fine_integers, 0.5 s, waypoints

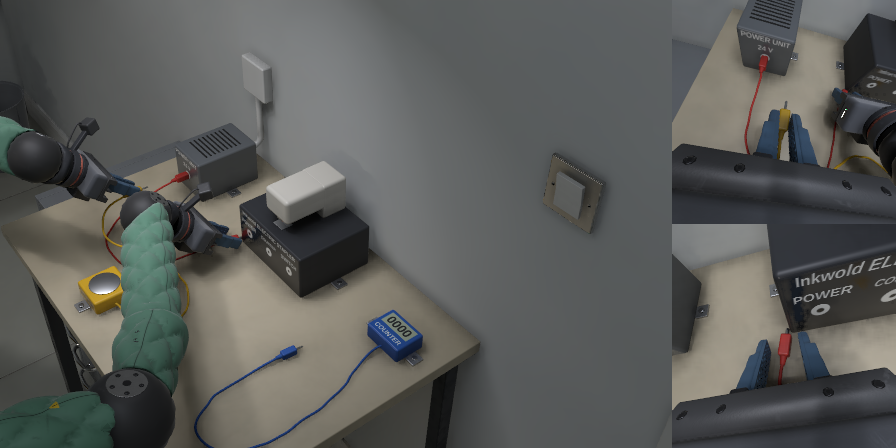R 768 489 19, 69 34 -64, 44 -90 -1, 35. L 597 566 108, 68 31 -66, 42 -91 1, 13. Camera 689 -754 1082, 18 75 -64, 97 -22 1
76761,48865,1919,-26167,-5982,-12141,3501,59667,56583,10823,-26576,-5837,-11982,1290

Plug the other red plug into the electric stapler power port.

76817,48897,1757,-26116,-6100,-12113,1,59631,56597,10845,-26580,-5832,-11990,0
